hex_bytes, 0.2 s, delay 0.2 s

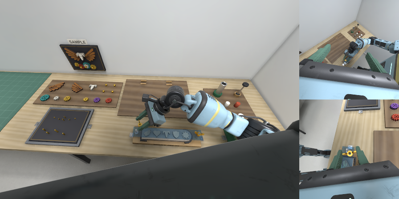R -44 494 260, -68 72 -16, -25 -1 97, 41. L -125 18 245, 65 64 41, 53 0 -85, 110. Base. Head -11 51. Camera 596, 0 78 63, 100 0 0

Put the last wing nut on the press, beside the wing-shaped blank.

83F7CB869800803812AE2800800800800800800000800800800800800
